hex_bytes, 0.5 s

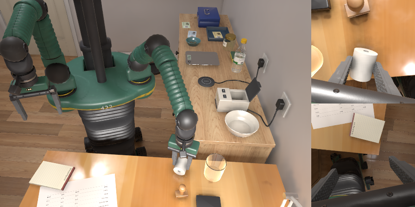R -414 609 619, 0 100 0, -97 0 -25, 110. L 104 843 558, 0 100 0, -92 0 38, 47. Base. Camera 868, 0 67 74, 100 0 0

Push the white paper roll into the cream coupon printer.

8008008008008008000007797CE36D804805794A0E800800800
